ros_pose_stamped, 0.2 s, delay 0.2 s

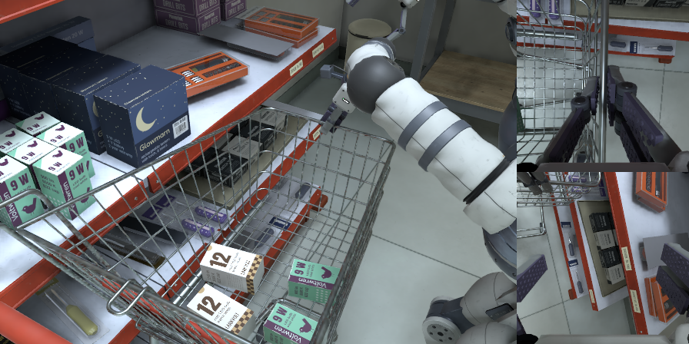R 449 -341 487, 59 36 -72, 81 -27 52, 120. L 456 -148 303, 42 -6 -91, 1 -100 6, 9. Camera 144 797 939, 37 -69 -62, -89 -47 0
right_pose: {position: {x: 0.4491, y: -0.3409, z: 0.4874}, orientation: {x: 0.708, y: 0.601, z: 0.367, w: 0.057}}
right_gripper: {position: 0.1200}
left_pose: {position: {x: 0.4558, y: -0.1483, z: 0.3029}, orientation: {x: 0.976, y: 0.009, z: 0.215, w: 0.031}}
left_gripper: {position: 0.0090}

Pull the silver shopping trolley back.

right_pose: {position: {x: 0.4490, y: -0.3405, z: 0.4873}, orientation: {x: 0.708, y: 0.601, z: 0.367, w: 0.057}}
left_pose: {position: {x: 0.4637, y: -0.0985, z: 0.3029}, orientation: {x: 0.976, y: 0.015, z: 0.215, w: 0.030}}
left_gripper: {position: 0.0000}
